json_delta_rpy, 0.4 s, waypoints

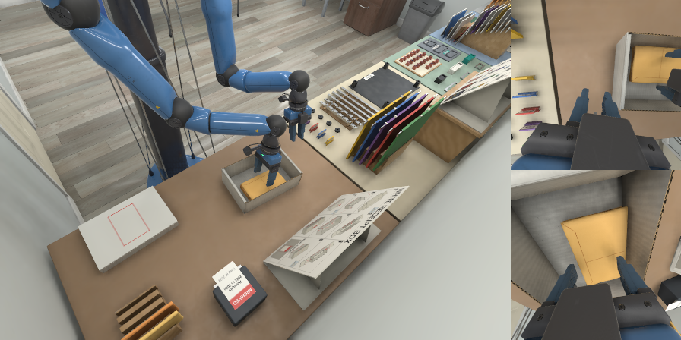R 495 65 61, 11 -24 -96, 96 -23 17, 75. L 485 262 132, 28 -11 -95, -36 -93 0, 28. Base. Camera 833 -425 914, -36 46 -81, 72 69 7

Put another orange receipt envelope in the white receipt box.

{"right": {"position": {"x": 8.6, "y": -32.6, "z": 75.5}, "rotation": {"roll": 0.7, "pitch": -0.9, "yaw": 0.6}, "grip": 0.48}, "left": {"position": {"x": -0.1, "y": -0.2, "z": 0.2}}, "base": {"forward": 0.0, "left": 0.1, "turn_left": 0.0}}
